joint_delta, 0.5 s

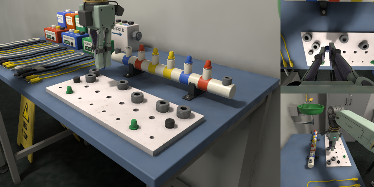R joints -57 105 74 116 68 97 -65, 633 -34 884, -1 0 -100, 3 -100 0, 11. Torso joints 550. Base. Camera 252 -593 1099, 62 66 -43, 72 -69 -2

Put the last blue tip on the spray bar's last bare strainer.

R578510530264542548657498 B500500500
